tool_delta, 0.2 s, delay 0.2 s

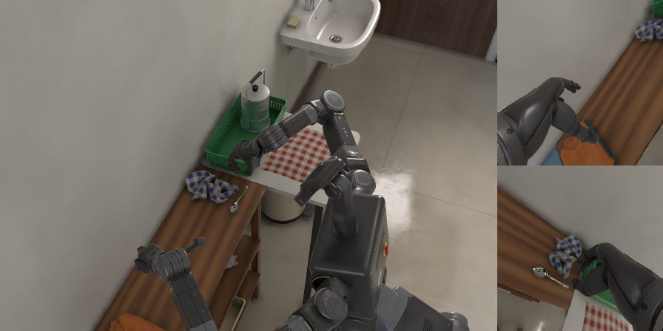R -32 1508 1305, -1 100 1, -92 -2 40, 20, tips 15 29 124, 23 64 125, 6 64 125, -10 40 66, -21 39 60. L -265 1435 872, -6 100 6, 67 9 -74, 96, tips 15 12 123, 23 -106 124, 7 -106 125, -10 -40 66, -22 -39 60. Base. Camera 1656, 0 75 66, 100 1 0

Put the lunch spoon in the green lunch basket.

R532496579501500500501t500500500m500500500r500500500l500500500 L500500500t500500500i500500500m500500500r500500500l500500500 B500500500
